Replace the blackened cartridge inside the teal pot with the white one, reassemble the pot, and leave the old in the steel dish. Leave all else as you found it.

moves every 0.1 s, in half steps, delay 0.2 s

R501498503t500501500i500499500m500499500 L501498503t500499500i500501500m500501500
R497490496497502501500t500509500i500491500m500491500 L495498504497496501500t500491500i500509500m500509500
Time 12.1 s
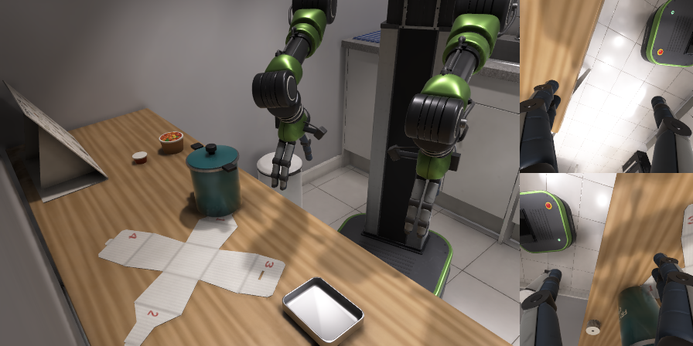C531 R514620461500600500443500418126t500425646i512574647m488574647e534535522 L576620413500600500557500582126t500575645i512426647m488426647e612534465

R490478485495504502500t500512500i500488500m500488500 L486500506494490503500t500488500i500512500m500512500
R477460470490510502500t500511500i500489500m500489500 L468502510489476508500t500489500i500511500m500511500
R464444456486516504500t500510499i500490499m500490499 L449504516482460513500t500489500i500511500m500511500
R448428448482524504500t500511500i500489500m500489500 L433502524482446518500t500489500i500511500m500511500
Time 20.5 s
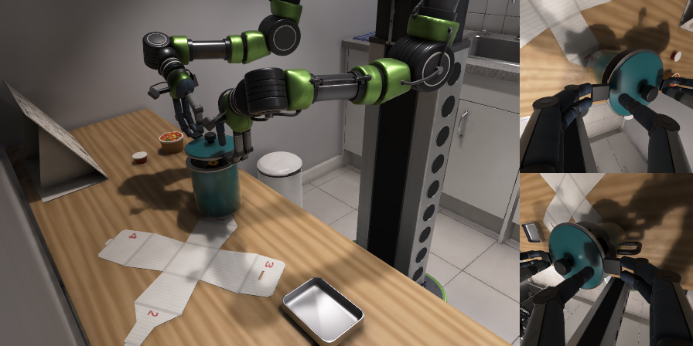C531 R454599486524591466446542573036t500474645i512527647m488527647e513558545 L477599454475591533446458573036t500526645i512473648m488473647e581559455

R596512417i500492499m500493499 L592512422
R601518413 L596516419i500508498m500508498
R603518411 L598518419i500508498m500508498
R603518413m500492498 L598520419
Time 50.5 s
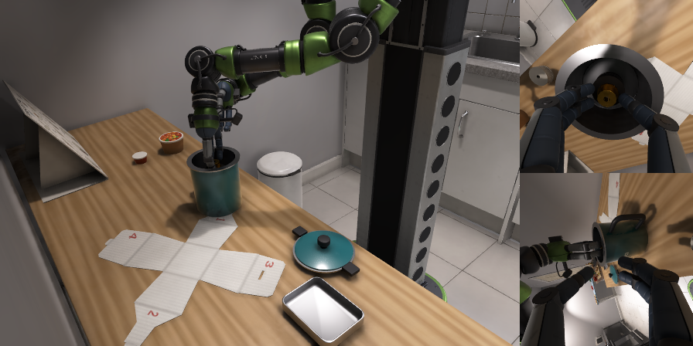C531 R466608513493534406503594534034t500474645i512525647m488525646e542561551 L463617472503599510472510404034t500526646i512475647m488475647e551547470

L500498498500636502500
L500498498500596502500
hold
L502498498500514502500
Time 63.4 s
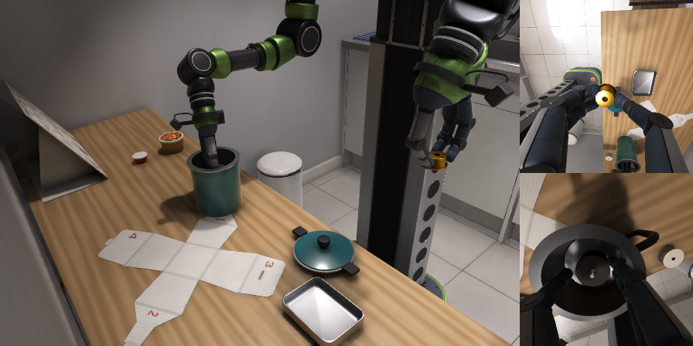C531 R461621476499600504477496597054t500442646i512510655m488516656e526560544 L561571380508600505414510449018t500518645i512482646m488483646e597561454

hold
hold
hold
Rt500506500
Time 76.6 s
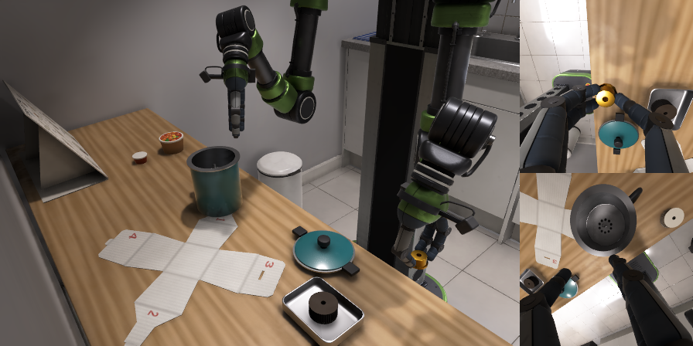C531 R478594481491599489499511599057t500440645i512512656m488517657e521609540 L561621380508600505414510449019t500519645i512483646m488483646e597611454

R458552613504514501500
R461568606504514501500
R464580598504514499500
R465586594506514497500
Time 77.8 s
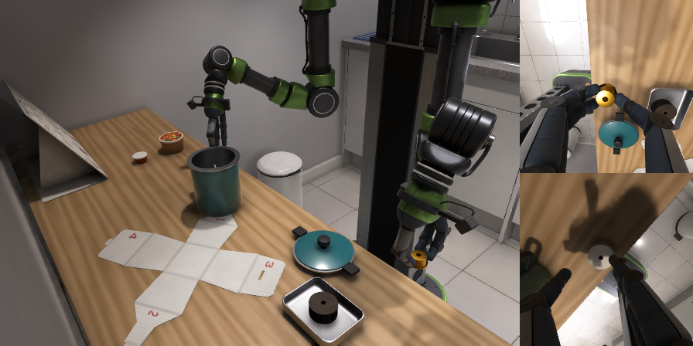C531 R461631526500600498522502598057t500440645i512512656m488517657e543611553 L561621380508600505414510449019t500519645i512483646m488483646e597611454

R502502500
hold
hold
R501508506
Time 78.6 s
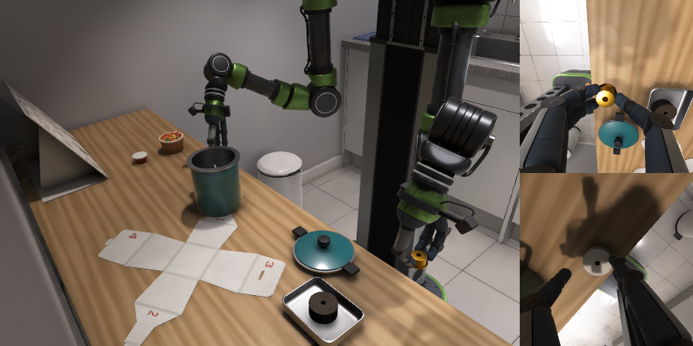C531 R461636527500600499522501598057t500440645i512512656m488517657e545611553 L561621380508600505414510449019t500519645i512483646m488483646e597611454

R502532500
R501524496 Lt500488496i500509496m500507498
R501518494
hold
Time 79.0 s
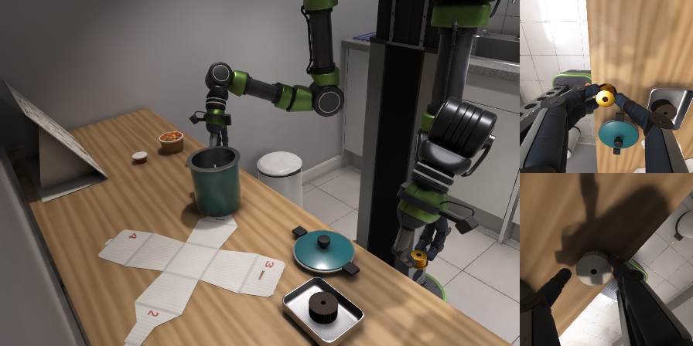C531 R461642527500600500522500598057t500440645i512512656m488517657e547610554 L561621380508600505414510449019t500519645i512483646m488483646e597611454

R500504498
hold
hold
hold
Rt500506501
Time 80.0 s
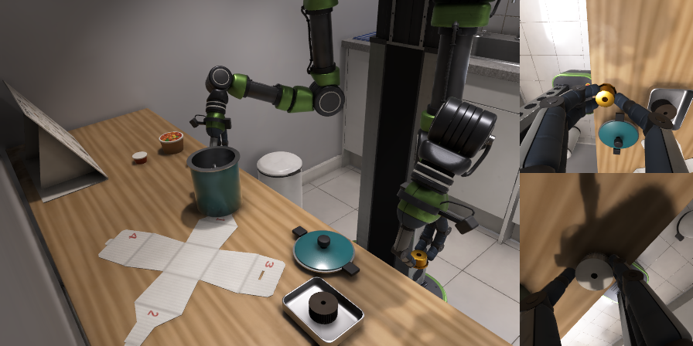C531 R460644526500600500522500598049t500448646i512512656m488517657e547610554 L561621380508600505414510449019t500518645i512483646m488483646e597611454

Rt500508500m500499500
Rt500508500
Rt500508500
Rt500508500i501497499
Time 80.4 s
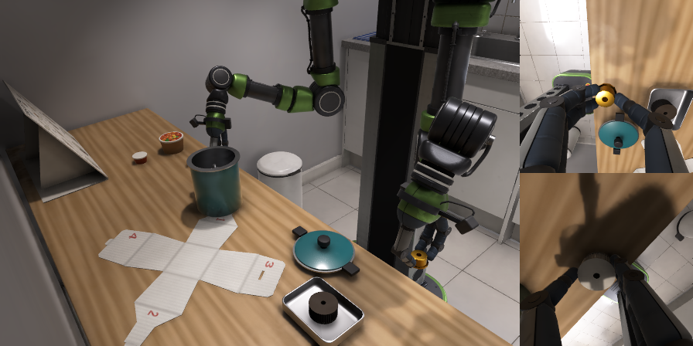C531 R460644526500600500522500598047t500453646i512515657m488519657e547610554 L561621380508600505414510449019t500518645i512483646m488483646e597611454

Ri501496499m499496499
Ri501495499m499495499
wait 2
R502494502 L502492502t500489496m500508497
R502484502e498486500 L502482502e500484500
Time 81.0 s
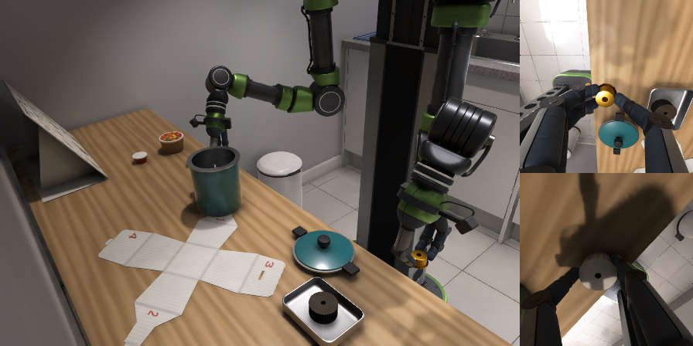C531 R460644526500600500522500598046t500454646i512516657m488520657e547610554 L561621380508600505414510449019t500518645i512483646m488483646e597611454

R502470502e498470500 L500470502e500470500
R502456500e498456500 L500456502e500456500
R502446500e498452500 L502446502e498452498
R502438500e496450499 L502438500e497450494
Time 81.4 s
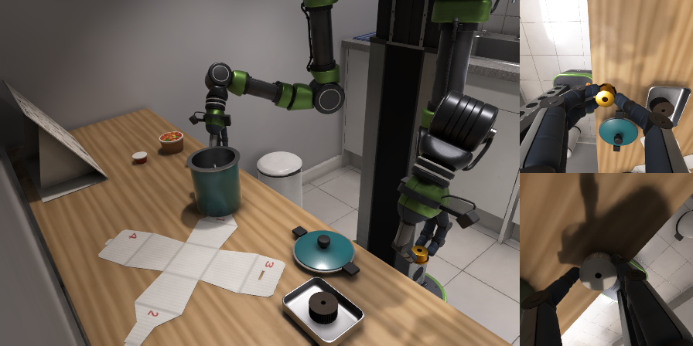C531 R460639526500600500522500598046t500455646i512516657m488520657e547606554 L560616380508600505414510449018t500518645i512483646m488483646e597606454

R500438502e494450499 L502438500e497448494
R500444502e496450499 L502444500e499448496
R500448502e498450500 L502448502e500450500
R502450502e498450500 L502448502e500450500
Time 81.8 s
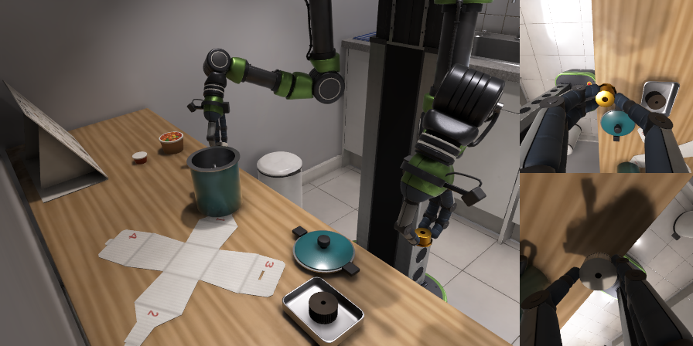C531 R460629526500600500522500598046t500455646i512516657m488520657e547597554 L561606380508600505414510449018t500518645i512483646m488483646e596597453

R502450502e500450500 L502450502e500450500
R502450500e500450500 L502448502e500450500
R502452500e500450500 L502452502e500450500
R502450500e498450500 L502450502e500450500
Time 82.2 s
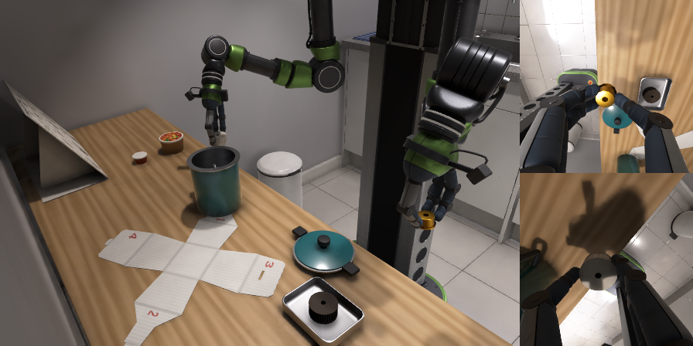C531 R460620526500600500522500598046t500455646i512516657m488520657e547589554 L561597380508600505414510449018t500518645i512483646m488483646e596589453

R502448502e498450500 L502450500e500450500
R502448502e498450500 L502448500e500450498
R502452502e500450500 L502450500e500450500
R502452502e500450500 L502450502e500450500
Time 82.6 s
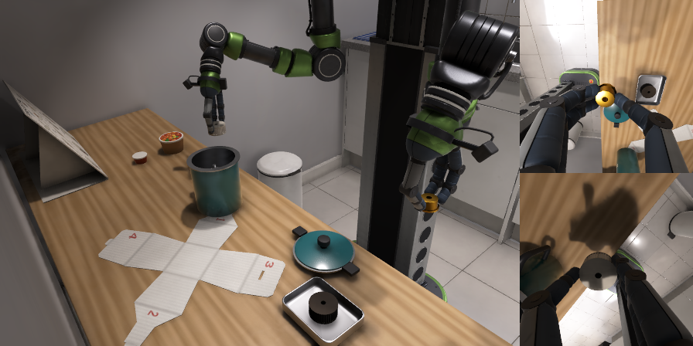C531 R460611526500600500522500598046t500455646i512516657m488520657e547580554 L561588380508600505414510449018t500518645i512483646m488483646e596580453

R502450502e498450500 L502450502e500450500
R502450502e498450500 L502450502e500450500
R502450500e498450500 L500448502e500450500
R502450500e498450500 L500450502e500450500
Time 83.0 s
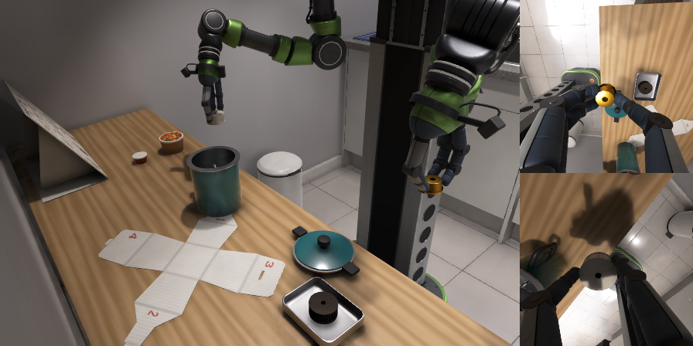C531 R461602526500600500522500598046t500455646i512516657m488520657e547571554 L561579380508600505414510449018t500518645i512483646m488483646e596571453

R502456500e500450500 L502456502e501450504
R502466502e502454500 L502466502e503456506
R502480502e502470500 L502480502e503470506
hold
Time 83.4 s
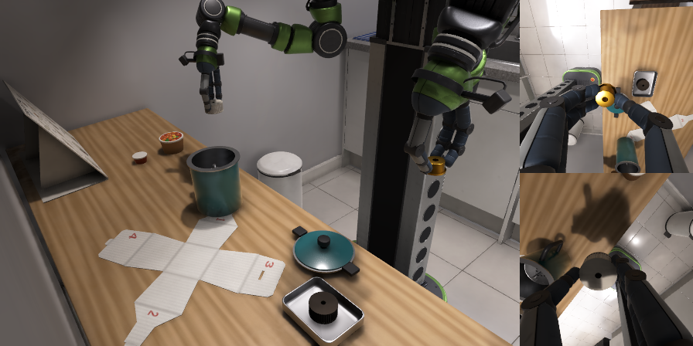C531 R460595526500600500522500598046t500455646i512516657m488520657e547562554 L561572380508600505414510449018t500518645i512483646m488483646e596562454

hold
hold
R502498488 L502496500
R502498470
R504498440
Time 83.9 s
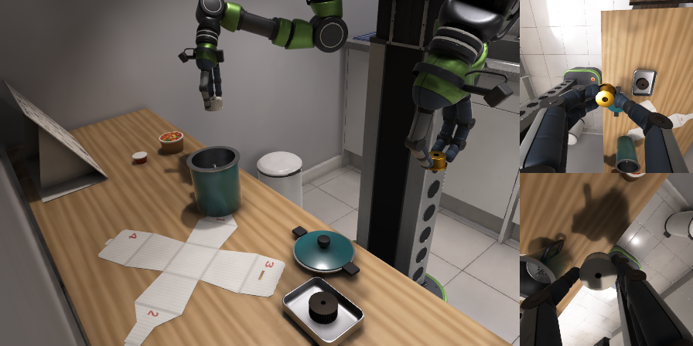C531 R461594526500600500522500598046t500455646i512516657m488520657e547560554 L560571380508600505414510449018t500518645i512483646m488483646e597561454

R506498414
R507498390
R507498380
R508498374498498500500
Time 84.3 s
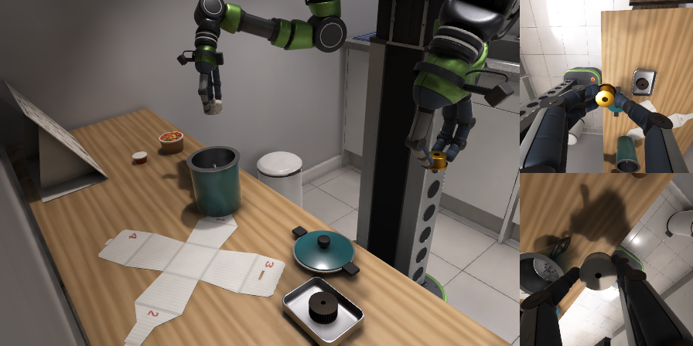C531 R461594515500600500522500598046t500455646i512516657m488520657e544561555 L561571380508600505414510449018t500518645i512483646m488483646e597561454

R508498374
R509502376
R508510384
R507532408
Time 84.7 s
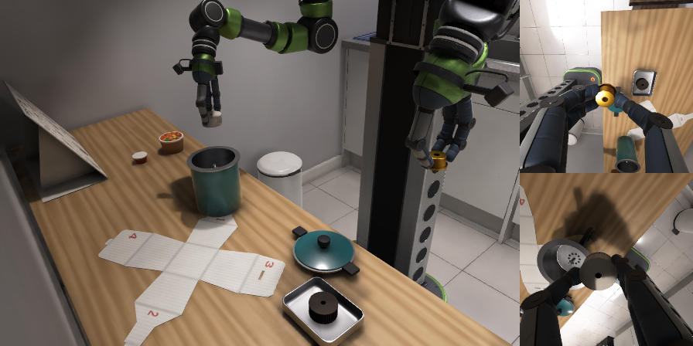C531 R462594492500600500521500598046t500455646i512516657m488520657e536561552 L561571380508600505414510449018t500518645i512483646m488483646e597561454

R505550434
R503556466 Li500508498m500509497
R502546486
R502526498
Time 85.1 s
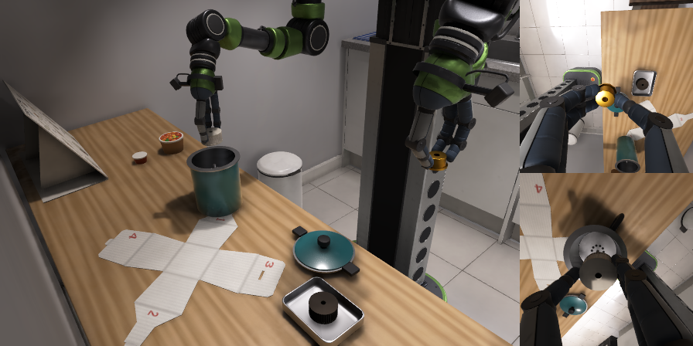C531 R463600476500600500521500598046t500455646i512516657m488520657e531561548 L561571380508600505414510449018t500518645i512483646m488483646e597561454

R502510502
hold
hold
hold
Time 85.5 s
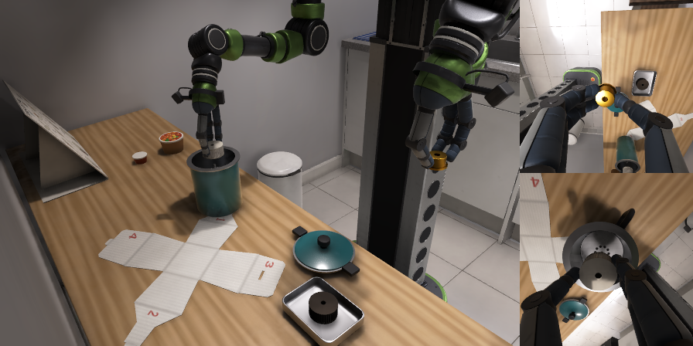C531 R463605475500600500521500598046t500455646i512516657m488520657e531561549 L561571380508600505414510449019t500518645i512482646m488483646e597561454

R499506504
R497512508
R499522508
R499528504
R502528502
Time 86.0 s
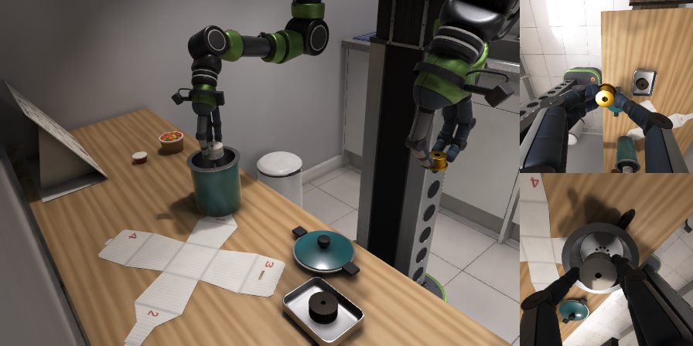C531 R463607476500600500521500598046t500455646i512516657m488520657e532561549 L561571380508600505414510449019t500518645i512482646m488483646e597561454

R502522502
R502514502
hold
hold
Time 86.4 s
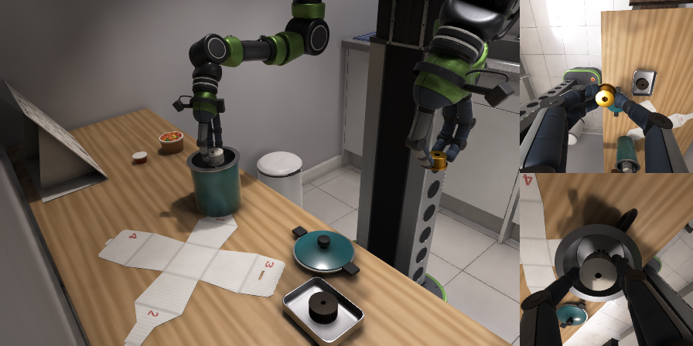C531 R463611476500600500521500598046t500455646i512516657m488520657e532561549 L561571380508600505414510449019t500518645i512482646m488483646e597561454

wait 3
R502504502
R500508502
R502514502
R500518500
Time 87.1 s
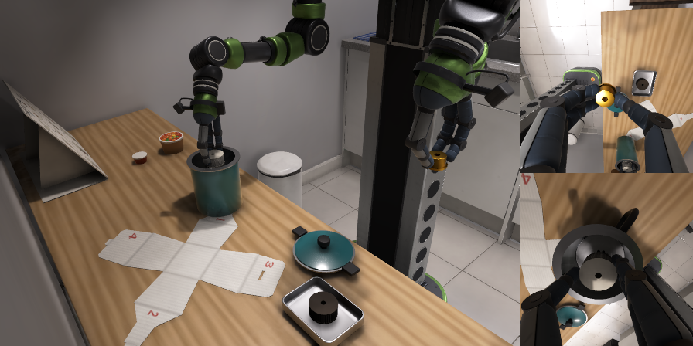C531 R463612476500600499521500598046t500455646i512516657m488520657e532561549 L561571380508600505414510449019t500518645i512482646m488483646e597561454

R502526500
R500532502
R502534502
R502530502
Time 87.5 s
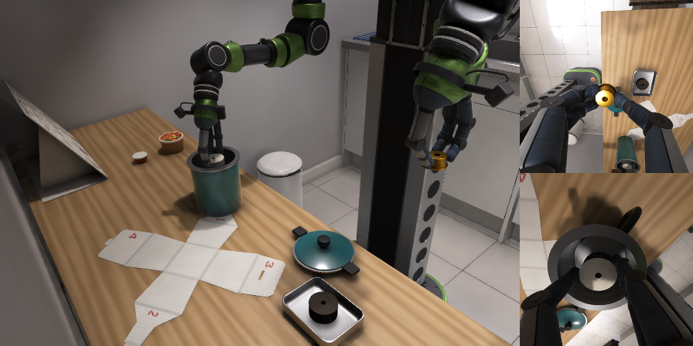C531 R463616476500600500521500598046t500455646i512516657m488520657e532561549 L561571380508600505414510449019t500518645i512482646m488483646e597561454

R502520502
hold
hold
hold
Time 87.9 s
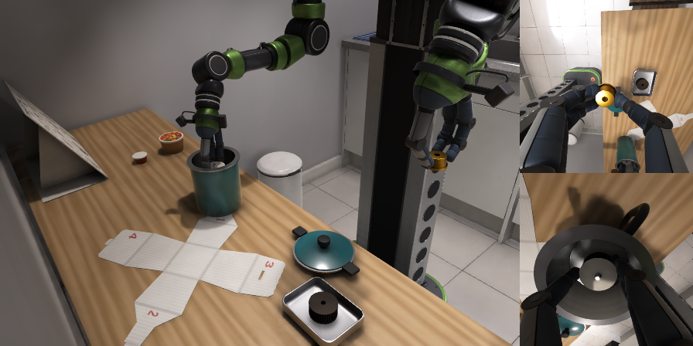C531 R463621476500600500521500598046t500455646i512516657m488520657e532561549 L561571380508600505414510449019t500518645i512482646m488483646e597561454

Rt500495500i500499500m500499500
Rt500493500i500499500m500499500
Rt500492499i500499500m500499500
Rt500494500i500501500m500501500
Rt500499500i500501500m500501500
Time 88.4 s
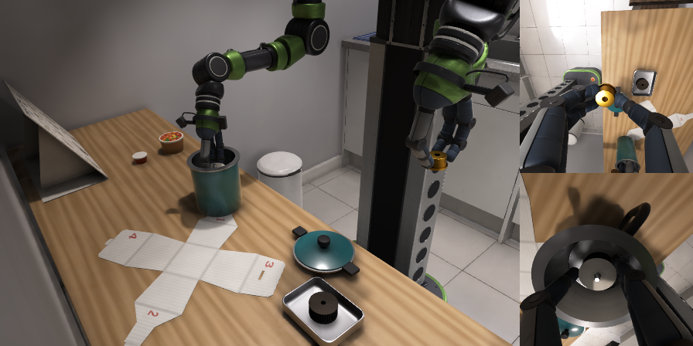C531 R463621476500600499521501598051t500450647i512516657m488520657e532561549 L561571380508600505414510449019t500518645i512482646m488483646e597561454

Rt500502501
Rt500504501
Rt500501500
Rt500498499
Rt500496499
hold
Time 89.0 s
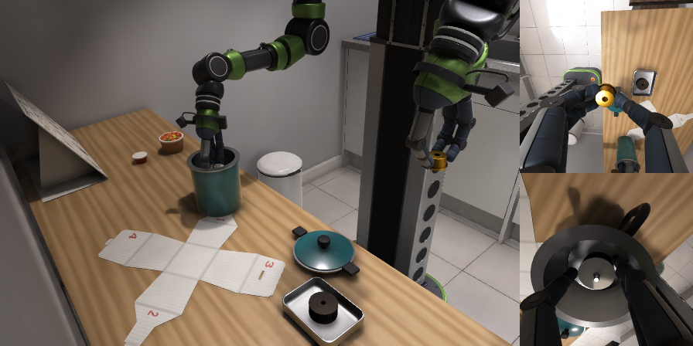C531 R463621476500600499521501598054t500447646i512516657m488521657e532561549 L561571380508600505414510449019t500518645i512482646m488483646e597561454

hold
Rt500498499
L495500507500502500500
R501498504 L485502518500504500500
R501490506 L467506536500510500500
R501476506t500499500 L444510557500518500500
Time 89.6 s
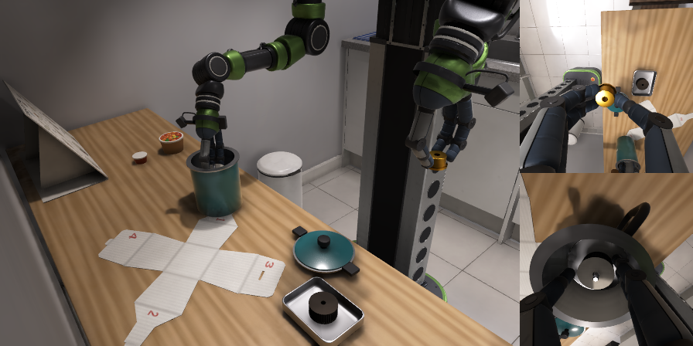C531 R463621476500600499521501598056t500445645i512516657m488521657e532561549 L560571381508600505414510450019t500518645i512482646m488483646e597561454

R501460504 L423514576500524500500
R502444502 L411518589500528502500
R502432502500498500500 L406518594500528502500
R504426503498494500500t500501500 L406518594502528502500
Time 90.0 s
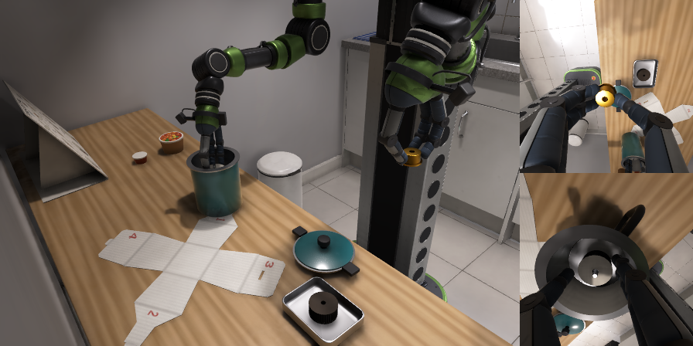C531 R463617476500600499521501598057t500444645i512516657m488521657e533561550 L550573390509599504409510460019t500518645i512482646m488483646e598561459

R516430502494488501500 L406518594502528502500
R536440505492482501500 L406520594502528502500
R568460507488476500500 L404520594500528502500
R598484510484468500500 L404518594500530500500
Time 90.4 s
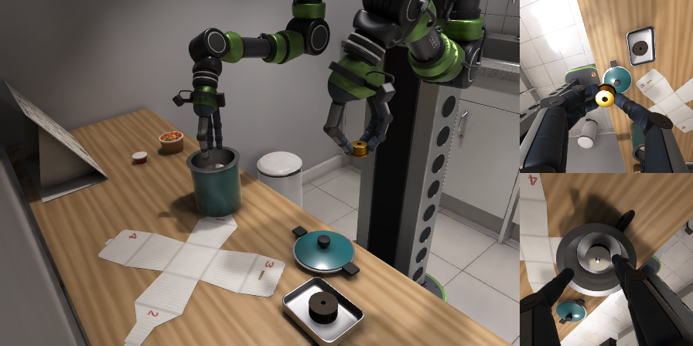C531 R464605476499600497517503599057t500445645i512516657m488521657e534561551 L533577407510600502403510476019t500518645i512482646m488483646e599561462

R622502511480464499500 L404518594500530500500i500509497
R632512512480460499500 L404518594502530502500
R634514513480460499500 L406518594502528502500
R632514512478460497500 L404518594502528502500
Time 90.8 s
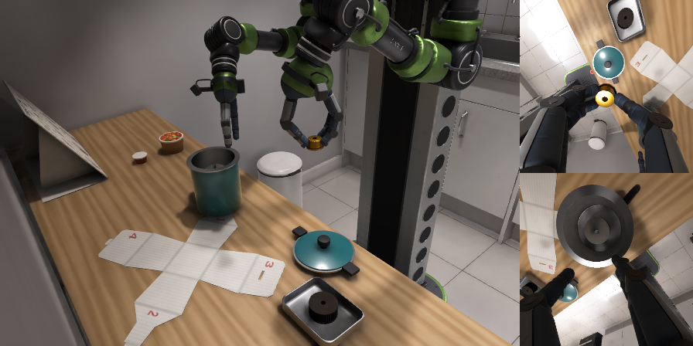C531 R481602478500599487498513599057t500445645i512516657m488521657e545560561 L516580423511599500401511494019t500518645i512482646m488483646e595561460

R632514510478460495500 L404518592502528502500
R632514510479460493500 L402518591502528502500
R632516510481460491500 L402518591502528502500
R630518512481460491500 L404518594500530502500
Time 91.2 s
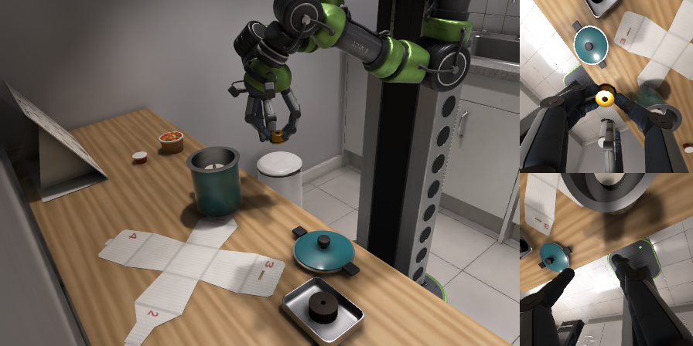C531 R504604479506597476474525593057t500445645i512516657m488521657e555556575 L499584439510599499401510511019t500518645i512482646m488483646e586560459

R616530510481462489500i500499500 L404518594500530502500
R592550509483464490500 L404518592502530502500
R562562505487472490500 L407524590502528500500
R532558502491480493500 L409538586502528500500
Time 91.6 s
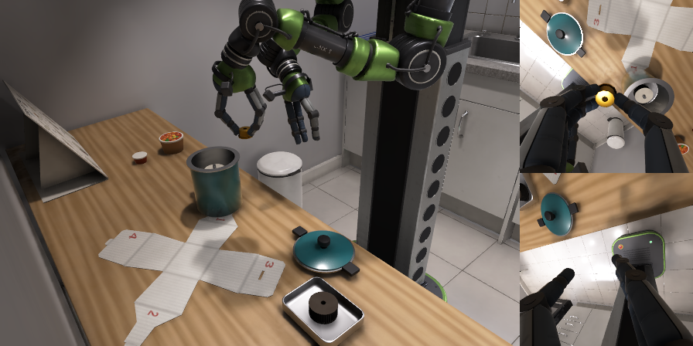C531 R526608481517593468454536581057t500445645i512516657m488521657e557553584 L481587455510599497405510529019t500518645i512482646m488483646e573557460

R512542500495488495500 L423558574502528502500
L444580555502526502500
R502508500500498500500 L467584534502522502500
R504500501 L486570514500516502500
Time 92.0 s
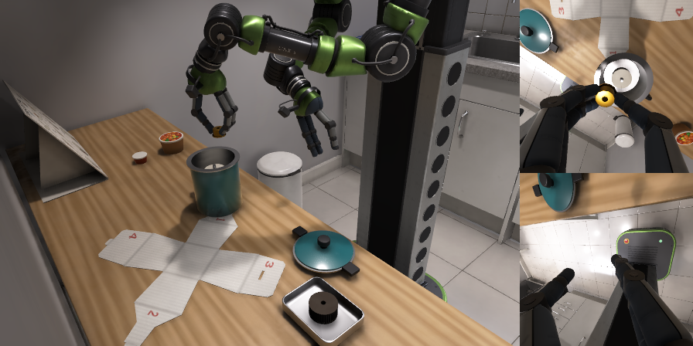C531 R532618481525591466447543573056t500445645i512516657m488521657e556554582 L466596470509599496411510545019t500518645i512482646m488483646e561553463

L497544504
L502522498
hold
hold
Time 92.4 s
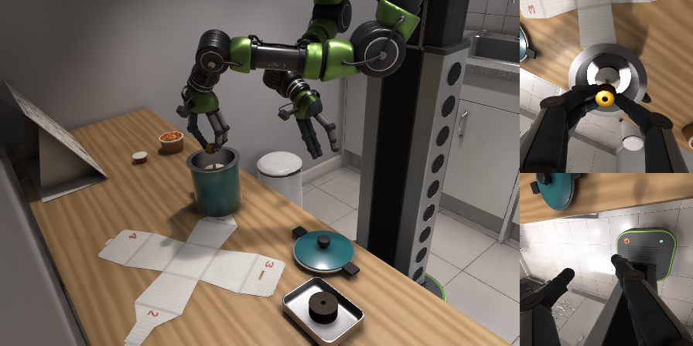C531 R532618481525591466446542573056t500445645i512516657m488521657e556554582 L463607473509599495415510552019t500518645i512482646m488483646e559552464

hold
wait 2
R504500499
L504496499
hold
